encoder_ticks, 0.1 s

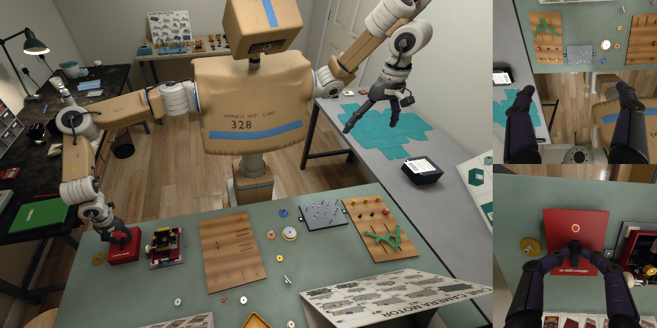R joints 94 79 -124 90 -59 1 10, 274 -564 62, 0 0 -100, -1 100 0, 13, tips 0 -15 146, 0 14 147. L joints 165 28 -129 106 -84 60 -123, 298 282 478, 0 0 -100, 0 -100 0, 126, tips 0 75 146, 0 -74 147. Torso joints 588. Base. Camera 773 -179 888, -69 13 -71, 20 98 -1
3120,2952,632,3068,1375,2055,2159,13,0,-15,146,0,14,147,3927,2367,575,3249,1096,2736,649,126,0,75,146,0,-74,147,588,0,0,2048

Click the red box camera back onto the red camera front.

3119,2951,631,3068,1376,2055,2160,0,0,-8,144,0,5,143,3927,2366,575,3249,1096,2736,649,126,0,75,146,0,-74,147,588,0,0,2048
